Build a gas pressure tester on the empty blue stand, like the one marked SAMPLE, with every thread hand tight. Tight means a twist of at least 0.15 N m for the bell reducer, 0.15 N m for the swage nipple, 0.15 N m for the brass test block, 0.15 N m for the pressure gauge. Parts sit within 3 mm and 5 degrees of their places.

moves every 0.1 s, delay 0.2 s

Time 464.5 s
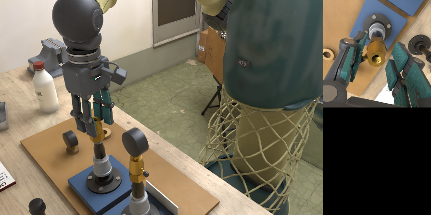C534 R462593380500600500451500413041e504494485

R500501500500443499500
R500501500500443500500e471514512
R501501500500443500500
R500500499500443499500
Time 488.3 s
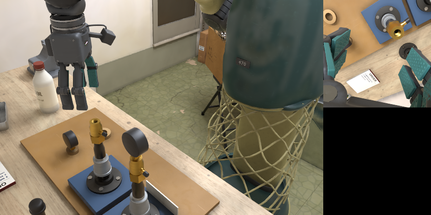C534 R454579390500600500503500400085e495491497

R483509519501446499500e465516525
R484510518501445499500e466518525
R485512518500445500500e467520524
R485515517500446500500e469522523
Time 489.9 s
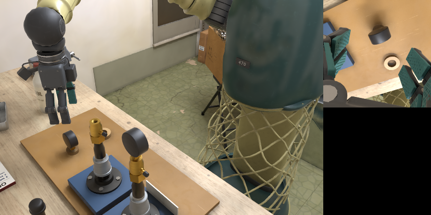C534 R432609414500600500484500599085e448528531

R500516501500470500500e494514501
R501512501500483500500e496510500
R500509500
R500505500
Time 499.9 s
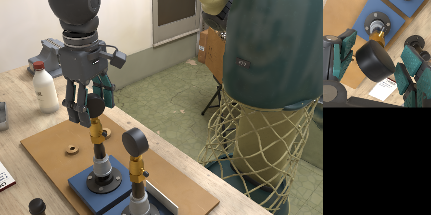C534 R462584381500600500461500408069e509491485

R501500500500443499500
R499499500500443500500e470513513
R500500500500443500500
R501500500500444499500
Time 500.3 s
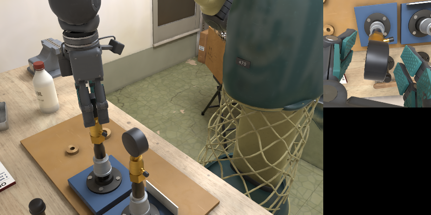C534 R462584381500600500544500410069e496495491

R501500500500444499500
R500500500500443500500e475517509
R500500500500443500500
R500500500500443499500
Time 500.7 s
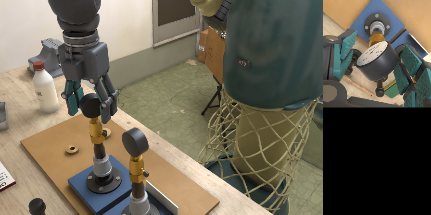C534 R462584381500600500593500464069e485501496

R501500500500443499500e479519505
R501500500500444500500
R500500500500446500500e483518503
R500500500501446500500
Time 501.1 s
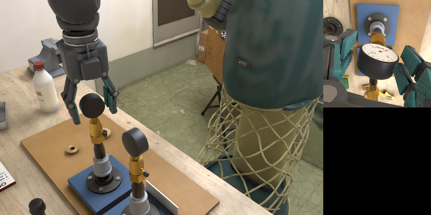C534 R462584381500600500582500557069e475508499

R500500500500446500500
R501500500500446499500e485517503
R501500500500446499500
R500501500500452500500e489516501
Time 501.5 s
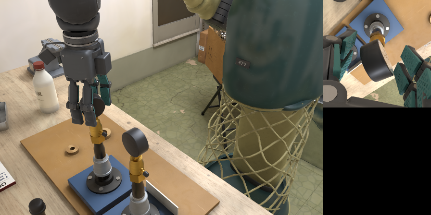C534 R461584381500600500515500599069e468515500

R500500500500473500500
R501499500500492500500
hold
hold
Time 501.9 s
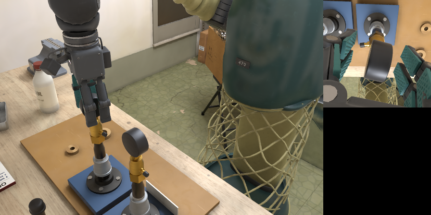C534 R461584381500600500452500588069e464522501

R500500500500500500460
R500500500500500500460
R500500500500500500460
R500500500500500500460
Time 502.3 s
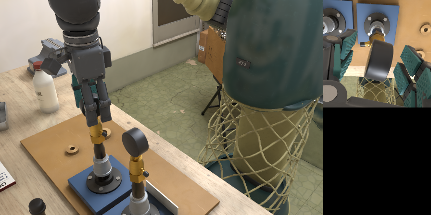C534 R462584381500600500452500588068e464522501

hold
hold
R501500500500507500500
R501500500500528500500
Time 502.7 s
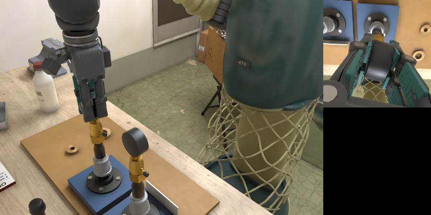C534 R461584381500600500452500588023e464522501

R501500499500547500500e510486498
R501500499500554500500
R500500500500555500500e512485497
R500500500500555501500
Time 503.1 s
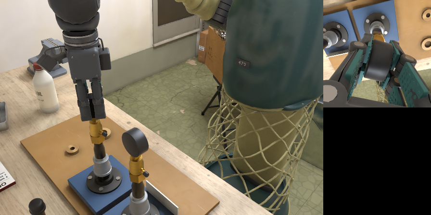C534 R461584381500600500488500599023e466518501

R500500500500555501500
R501500499500555501500e516484496
R501500499500555501500
R500501499500556500500
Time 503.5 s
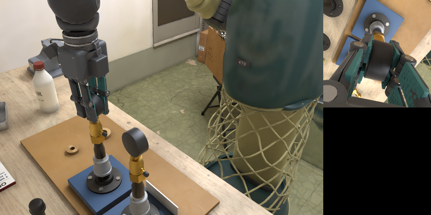C534 R461584381500600500565500576023e473511499

R500501499500557501500e521483493
R501501499500558501500
R500501500500558501500
R500501500500558501500e525485490
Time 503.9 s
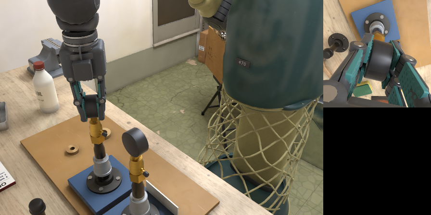C534 R462584381500600500600500503023e480504497

R500501499501558501500
R500501499501558501500
R500501499501558501500e529487487
R500501499501558501500
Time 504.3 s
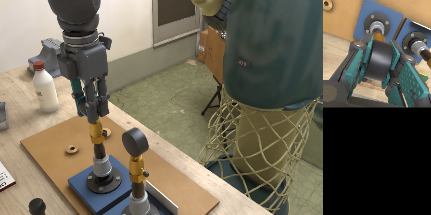C534 R462584381500600500566500425023e491497493

R500501500500558501500
R500501500501558501500e532493485
R500501499501558501500
R500501499501558501500
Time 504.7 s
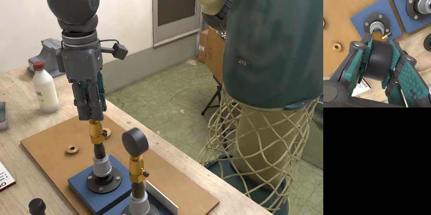C534 R462584381501600499485500401023e504492488

R500501500501556501500e531498482
R500501500501538501500
R500501500501515501500
hold
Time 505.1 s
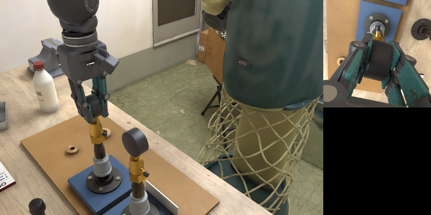C534 R462584381501600499415500447023e517490481

hold
R500501500501500501540
R500501500501500501540
R500501500501500500540
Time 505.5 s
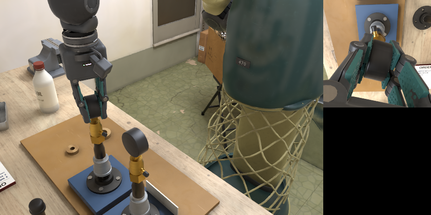C534 R462584381500600500409500459023e519490479

R500500500500500500524
hold
R501499500
R501499500500491500500
